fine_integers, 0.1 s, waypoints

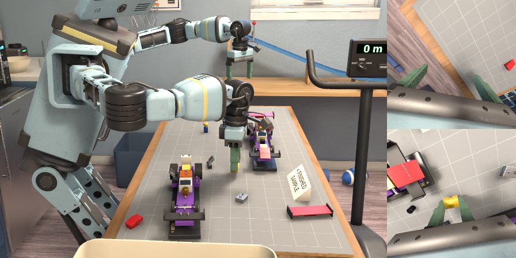R 492 -411 45, 0 0 -100, -27 -96 0, 32. L 604 260 142, 0 0 -100, -80 -59 0, 110. Base. Camera 334 -1452 528, 4 94 -34, 100 -4 -1
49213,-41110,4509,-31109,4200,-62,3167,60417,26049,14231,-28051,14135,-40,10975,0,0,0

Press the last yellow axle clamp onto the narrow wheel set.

48206,-43796,6486,-31090,4280,-40,0,60335,25960,14300,-28050,14134,-41,10975,4,-3,0
